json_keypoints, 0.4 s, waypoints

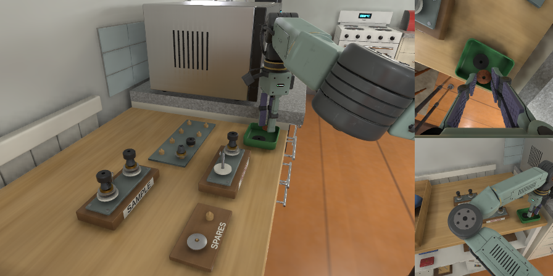R 623 -152 54, 0 0 -100, 38 -93 0, 30. Camera 620 544 369, 22 -85 -48, -97 -26 1
{"arm": {"points": [623.5, -151.9, 173.6, 613.8, -128.8, 53.6, 632.6, -175.1, 53.6]}}

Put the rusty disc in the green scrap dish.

{"arm": {"points": [623.6, -151.2, 147.5, 614.6, -130.5, 27.4, 632.6, -173.0, 27.6]}}
